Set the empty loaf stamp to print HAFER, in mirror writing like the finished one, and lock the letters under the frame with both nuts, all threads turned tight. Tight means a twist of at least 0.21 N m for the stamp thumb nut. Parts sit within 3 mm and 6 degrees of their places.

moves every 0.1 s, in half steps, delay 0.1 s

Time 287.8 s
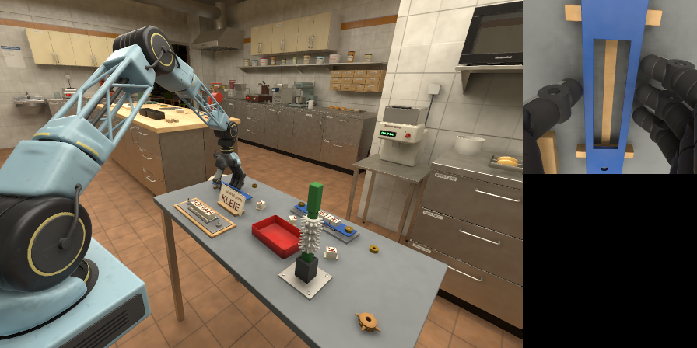C521 R462618513502600502572497569053t500460676i530537678m500537678r470537678e421483425

Rt500506500i500495500m500495500r500495500
Rt500501500i500499500m500499500r500499500
Rt500506498i500497499m500497499r500497499
R500496500t500512496i500495498m500495498r500495498
R499480499t500517495i500492498m500492498r500492498
R499458496
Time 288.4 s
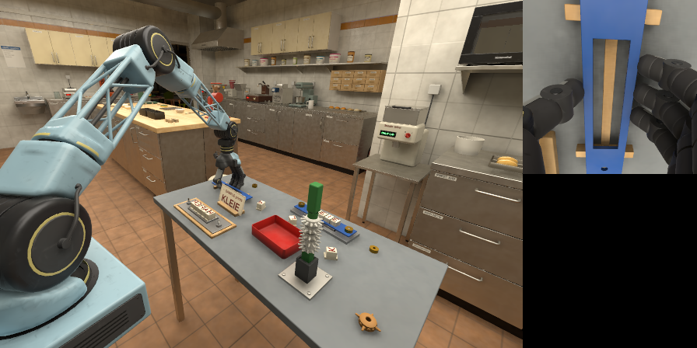C521 R462618513502600502572497569048t500463676i530534678m500534678r470534678e421483425

R494426486500498500500
R486404472499496501500
R473398448497494500500
R463414426499492499500
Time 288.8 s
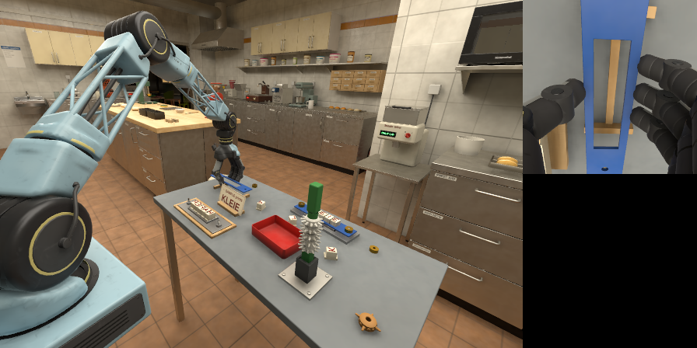C521 R460605510502600502571497570047t500464676i530534678m500534678r470534678e420474419

R453444405499494499500e484420417
R448472394497498500500e487428417
R448502388497504500500e496442425
R448522391497506500500e497452435
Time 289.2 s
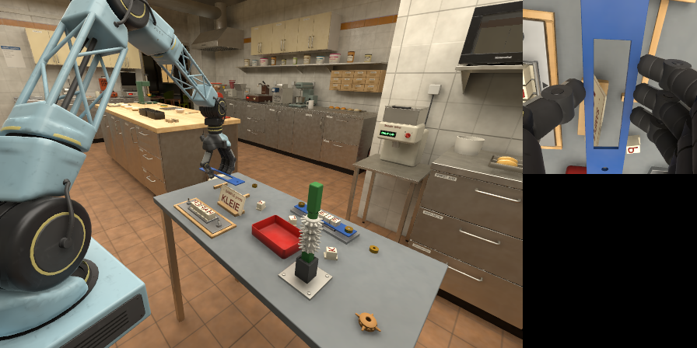C521 R452592492503600502568497573047t500464676i530534678m500534678r470534678e416458402

R458540390497506500500
R466548393497506503500
R476554405
R486552424499502501500
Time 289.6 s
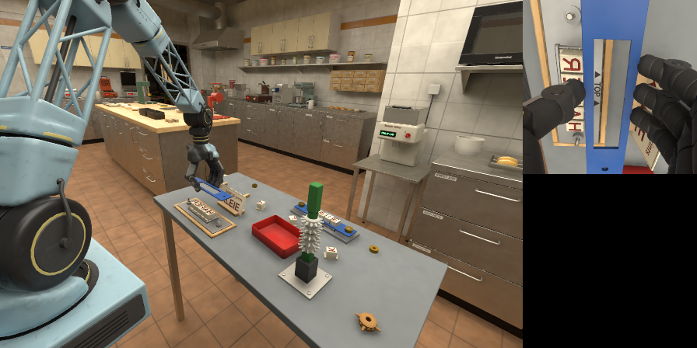C521 R442599470503600501571497570047t500464676i530534678m500534678r470534678e415449390

R493544451
R494532472
R499516490
R500504497
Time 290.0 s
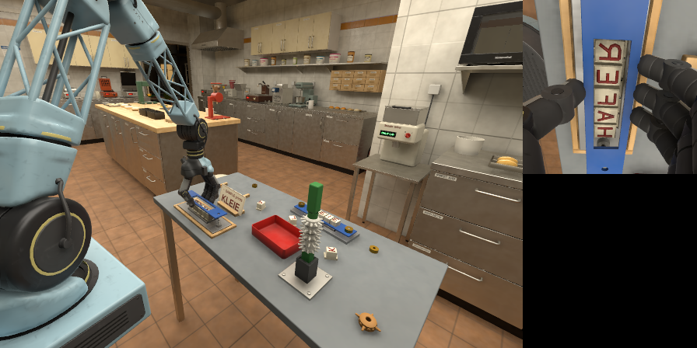C521 R440608458502600501572498570047t500464676i530534678m500534678r470534678e415449389

hold
hold
R500504500501502499500
R500508500
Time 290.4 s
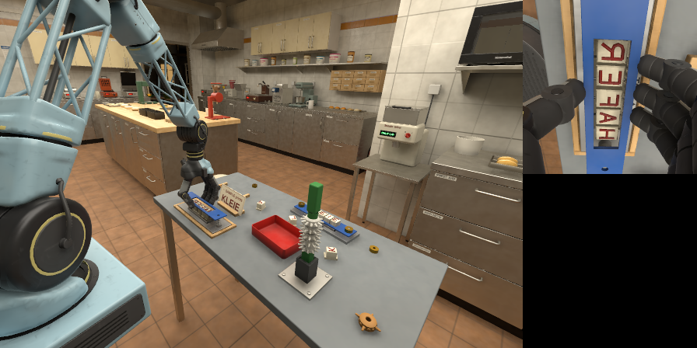C521 R440609458502600501572498569047t500464676i530534678m500534678r470534678e415449390

R499510499
R500512500
R500512500
R500512500
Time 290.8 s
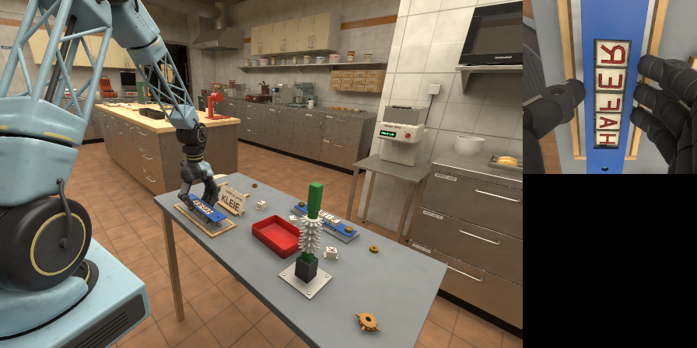C521 R440611458503600501572497569047t500464676i530534678m500534678r470534678e415450391

R500508500
R500506500
hold
hold
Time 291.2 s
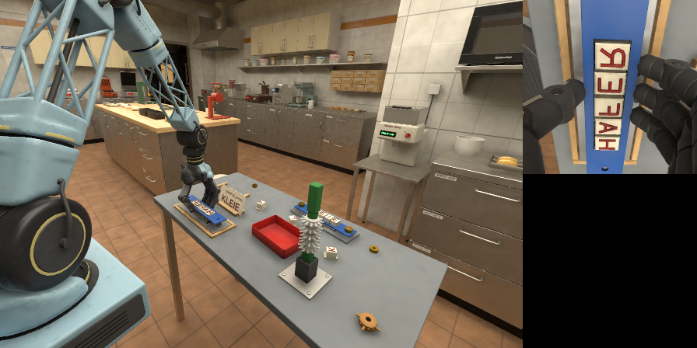C521 R440613458503600501572497569047t500464676i530534678m500534678r470534678e415451392

hold
R501504499
R501510499
R500512500
R500512500
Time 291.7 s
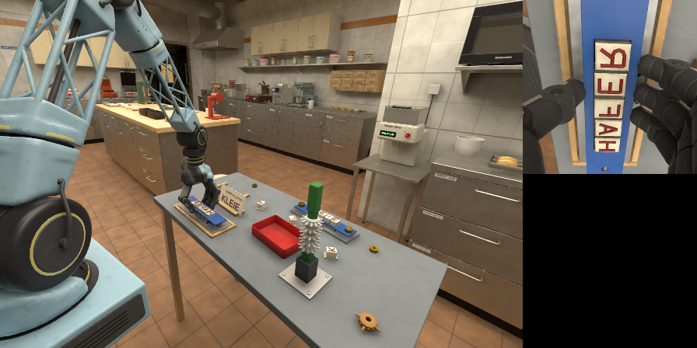C521 R440614458503600501572497569047t500464676i530534678m500534678r470534678e415451393

R500510500
hold
R500502500
hold
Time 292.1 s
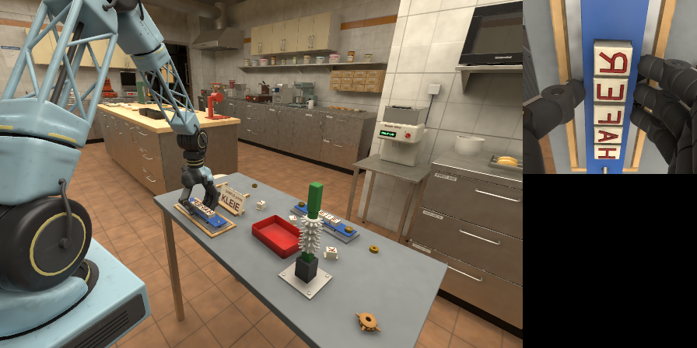C521 R440616458503600501572497569047t500464676i530534678m500534678r470534678e416452395

hold
R501502499t500507498i500496499m500496499r500496499
Rt500499500i500499500m500499500r500499500
Ri500501500m500501500r500501500
hold
R499498499t500499500i500501500m500501500r500501500
